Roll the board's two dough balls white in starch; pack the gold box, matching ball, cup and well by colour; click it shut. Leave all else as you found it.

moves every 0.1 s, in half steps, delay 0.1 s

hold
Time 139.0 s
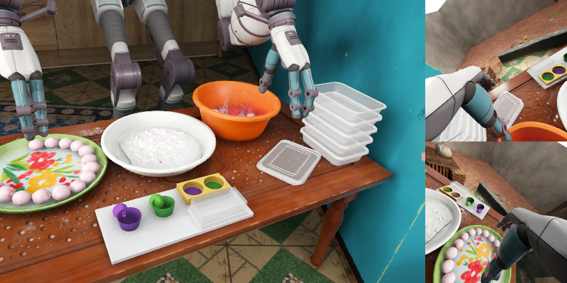C532 R413589402500600500549500413119t521486652i530630654m506630655e312539499 L548583437501600500450501587119t521514652i530370654m506370654e525578563

hold
Ri501500500m501500500
Ri503500500m502500500
Rm503500500
Ri503501500
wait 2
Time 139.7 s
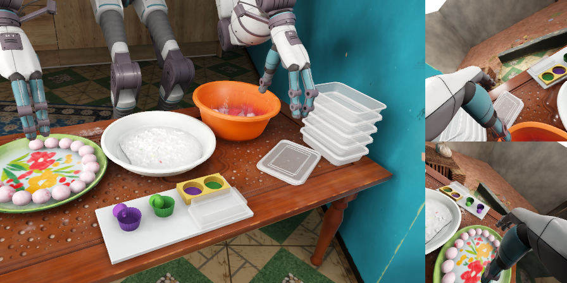C532 R413589402500600500549500413119t521486652i534630654m509630655e312539499 L548583437501600500450501587119t521514652i530370654m506370654e525578563

hold
R501500499500498500500i500499500
R507502496500484500500t500503501i500496501m500496500
R515504492500470500500t500507501i500493501m500493500
R522506488500462500500t500510501i500491501m500490500
R525508485500462500500t500511500i500490500m500489500
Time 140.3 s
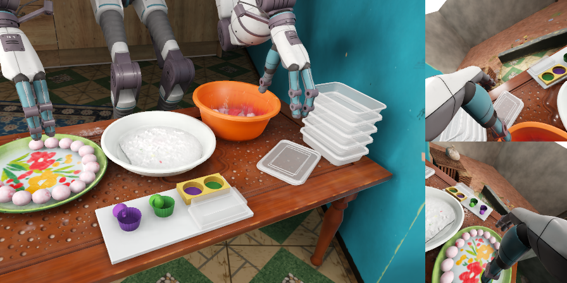C532 R414590402500600500558500419116t521489653i534626655m509626654e311535495 L548583437501600500450501587119t521514652i530370654m506370654e525578563

R528508482501462499500t500510500i500490500m500489500
R531508482501462499500t500510500i500490500m500489500
R533508479501462499500t500510500i500490500m500489500
R536510479500462500500t500511500i500489500m500489500
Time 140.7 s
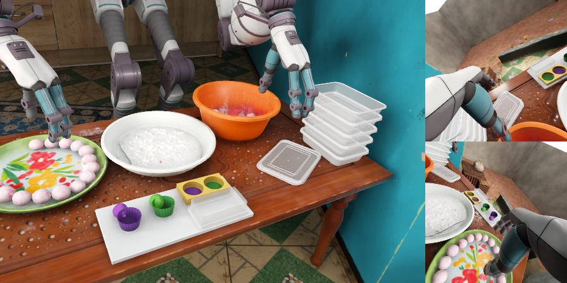C532 R420592398500600500579500439089t522503653i534612655m509613654e311529484 L548583437501600500450501587119t521514652i530370654m506370654e525578563

R538510478499462499500t500511500i500489500m500489500
R536510479500462497500t500511500i500489500m500489500
R536508479501462499500t500510500i500489500m500489500
R536508479500462500500t500509500i500495500m500495500
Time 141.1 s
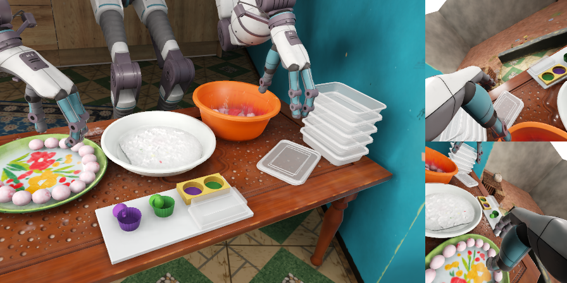C532 R428594394500600500593500463062t522516653i534598655m509599655e318529474 L548583437501600500450501587119t521514652i530370654m506370654e525578563

R536510479500462500500t500502500i500495500m500495500
R536510479500462500500t500502500
R536510479500464500500t500499500i500498500m500499500
R536510479500464500500t500501500i500499500m501500500
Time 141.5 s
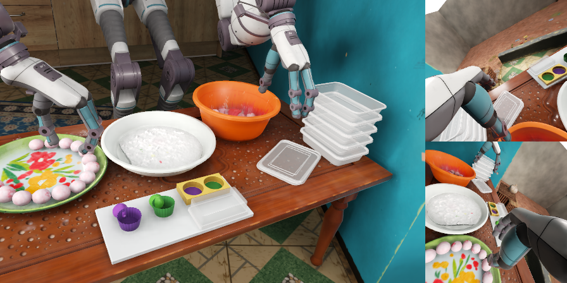C532 R436596389500600500600500491048t522523653i534591655m509591655e329534465 L548583437501600500450501587119t521514652i530370654m506370654e525578563

R536510479500462500500t500502500
R536510479500462500500t500501500m500499500
R535510478501462501500t500501500
R535510478501462501500t500502500
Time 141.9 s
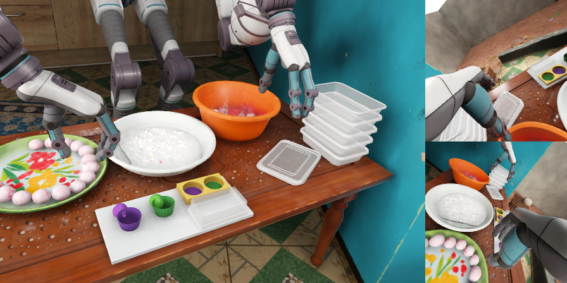C532 R444598385501600500598499519046t522524653i534590655m509591655e343537457 L548583437501600500450501587119t521514652i530370654m506370654e525578563

R535508481500464500500
R532508484499464501500t500501500
R529506484499462501500
R526506484500462500500
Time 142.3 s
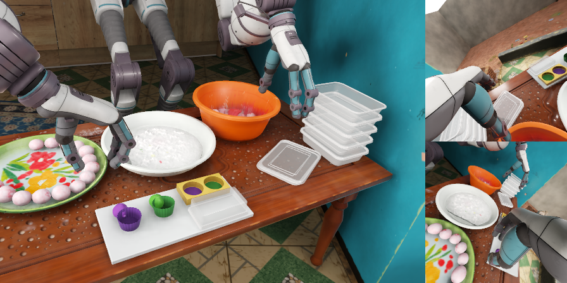C532 R451600381501600500589499546044t522526653i534590655m509590655e358538448 L548583437501600500450501587119t521514652i530370654m506370654e525578563

R525508485501464501500
R524508487500464503500
R522506488499462501500
R519504488499462501500
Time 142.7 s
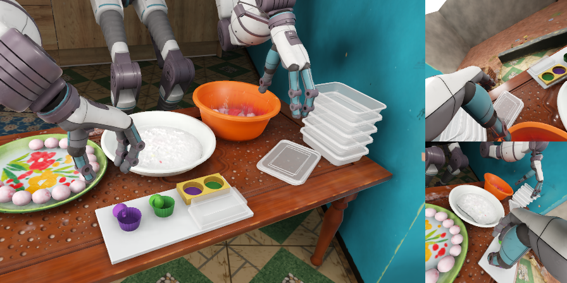C532 R457602377500600501572499569044t522526653i534590655m509590654e372536441 L548583437501600500450501587119t521514652i530370654m506370654e525578563

R517502491499464501500
R513502493500468500500
R508502494500480500500
R506502497499492501500
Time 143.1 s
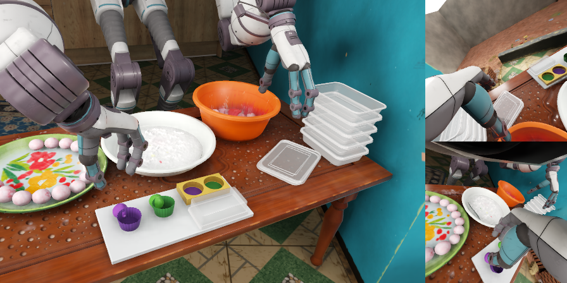C532 R460603375501600500551500586044t522526653i534590655m509590654e384533436 L548583437501600500450501587119t521514652i530370654m506370654e525578563

hold
hold
R500500500500500500500
hold
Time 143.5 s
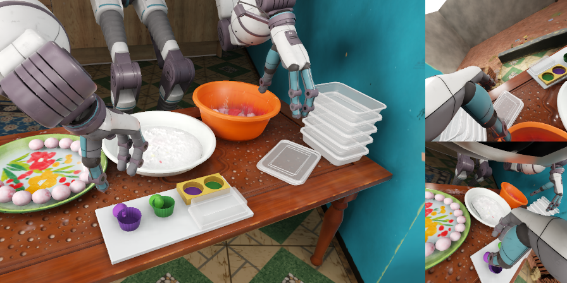C532 R461603375500600500548500588044t522526653i534590655m509590655e386532435 L548583437501600500450501587119t521514652i530370654m506370654e525578563

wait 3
R504520490
R508542480
R509554481501500501500
R507552484
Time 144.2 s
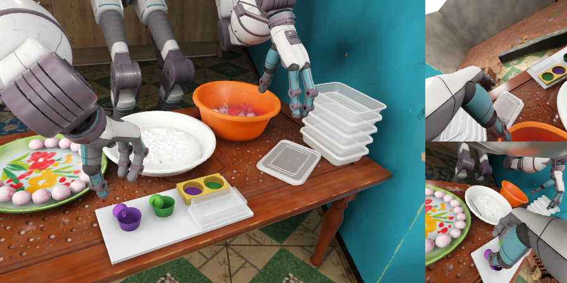C532 R462607373500600500548500588044t522526653i534590655m509590654e390532435 L548583437501600500450501587119t521514652i530370654m506370654e525578563

R505546491
R501536496
R500522500
hold
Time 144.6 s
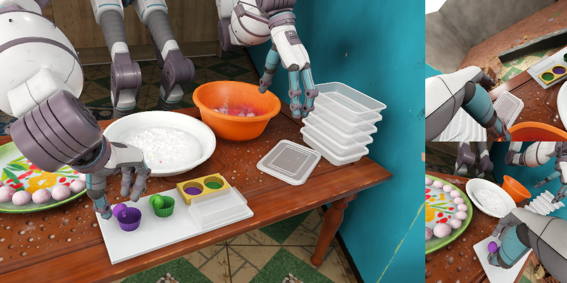C532 R463617371500600501548499588044t522526653i534590655m509590654e399533434 L548583437501600500450501587119t521514652i530370654m506370654e525578563

hold
hold
R500502500
R500508500
R500512500
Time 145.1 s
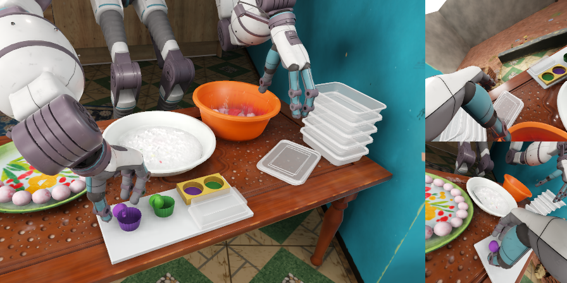C532 R462618371500600500548500588044t522526653i534590655m509590654e399533434 L548583437501600500450501587119t521514652i530370654m506370654e525578563

R500512500
R500510500
R500510500
R500512500
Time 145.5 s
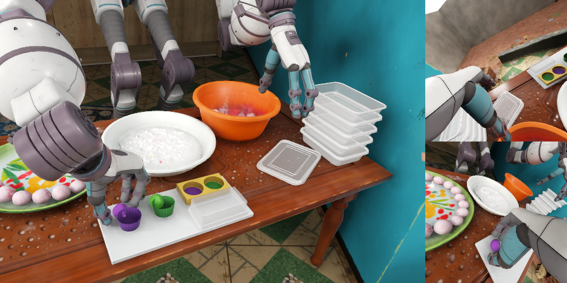C532 R462621371500600500548500588044t522526653i534590655m509590655e400533435 L548583437501600500450501587119t521514652i530370654m506370654e525578563

R500500500
hold
hold
hold
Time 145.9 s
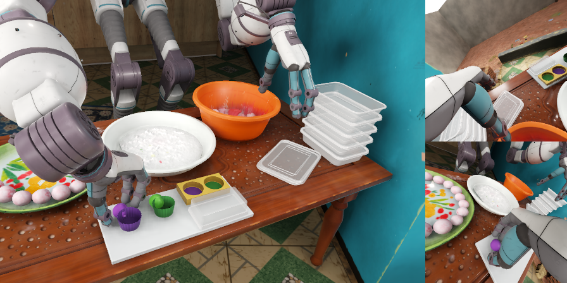C532 R463621371500600500548500588044t522526653i534590655m509590654e401533435 L548583437501600500450501587119t521514652i530370654m506370654e525578563

hold
hold
hold
hold
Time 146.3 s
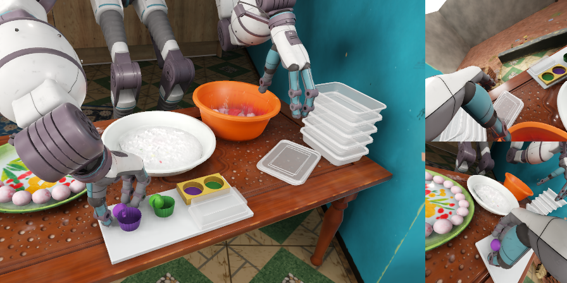C532 R463621371500600500548500588044t522526653i534590655m509590655e401533435 L548583437501600500450501587119t521514652i530370654m506370654e525578563

Ri500501499
hold
hold
R503500500t500502500i500498501m500497500
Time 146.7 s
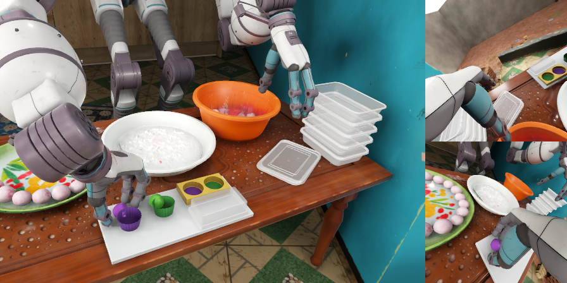C532 R463621371500600500548500588044t522526653i534590654m509590655e401533435 L548583437501600500450501587119t521514652i530370654m506370654e525578563

R504498498t500506500i500494501m500494500
Rt500509500i500491500m500491500
Rt499510500i500494500m500495500
Rt499504500i500494500m500495500
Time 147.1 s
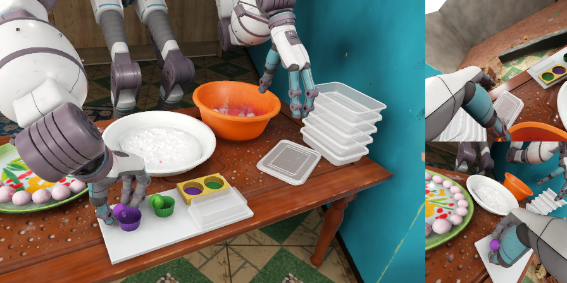C532 R463621371500600500548500588034t522531653i534585655m509584655e401533434 L548583437501600500450501587119t521514652i530370654m506370654e525578563

Rt500503500i500496500m500497500
Ri500498500
Rt500502499i500499499m500498499
R499498501t500502499i500499499
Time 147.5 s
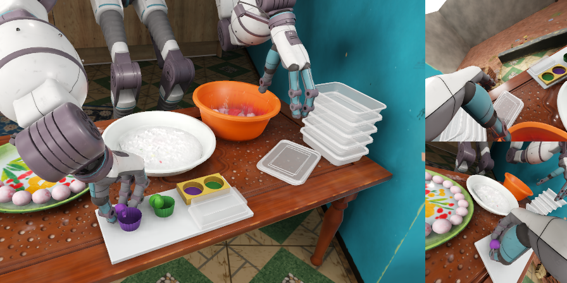C532 R463621371500600500548500588023t521536653i534580655m509579655e401533434 L548583437501600500450501587119t521514652i530370654m506370654e525578563

R496490504m500498500
R493480507t500502500
R492472509
R493466507
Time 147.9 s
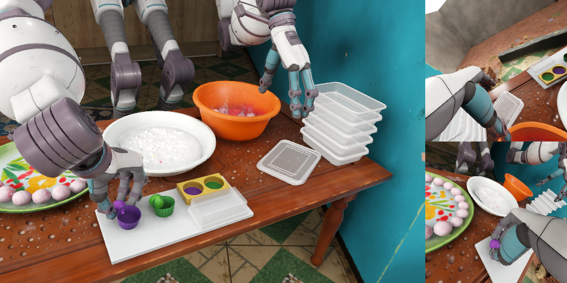C532 R462619372499600500548500588021t521537653i534579654m509578654e398534435 L548583437501600500450501587119t521514652i530370654m506370654e525578563

R492466506
R493470507
R496482504
hold
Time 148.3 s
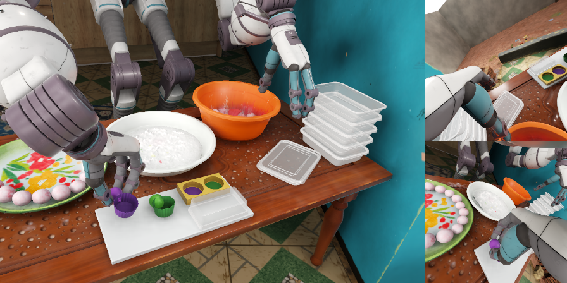C532 R461612373500600500548500588020t521538653i534579654m509578655e391534435 L548583437501600500450501587119t521514652i530370654m506370654e525578563

hold
R500500500
hold
hold
